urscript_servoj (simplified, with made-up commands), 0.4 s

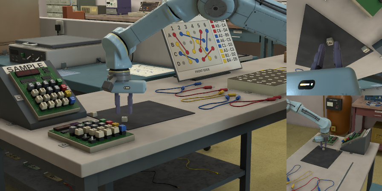R joints 35 61 -37 71 20 72 41, 450 -509 899, 4 3 -100, 66 -75 1, 24. Torso joints 542. Camera 1334 548 1259, -66 -71 -23, -73 68 -2
servoj([0.6159, 1.0607, -0.6437, 1.2318, 0.3531, 1.2573, 0.7208])
rq_move(171)
set_torso([0.542])

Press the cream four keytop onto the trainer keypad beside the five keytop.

servoj([0.6201, 1.0649, -0.6384, 1.2370, 0.3545, 1.2427, 0.7049])
